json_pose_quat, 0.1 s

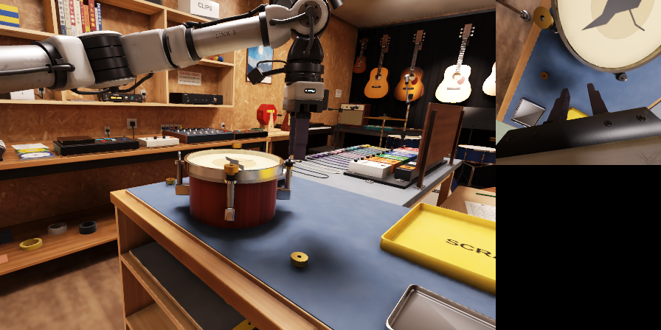R 816 -147 174, 0 -1 -100, 68 73 -1, 34. Base. Camera 402 -427 263, 69 68 -24, 71 -70 5
{"arm": {"position": [0.816, -0.147, 0.174], "rotation": [0.000, -0.364, -0.931, 0.006], "gripper": 0.034}, "base": [0.000, 0.000, 0.000]}

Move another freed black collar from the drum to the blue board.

{"arm": {"position": [0.852, -0.114, 0.172], "rotation": [-0.003, -0.376, -0.926, 0.001]}}
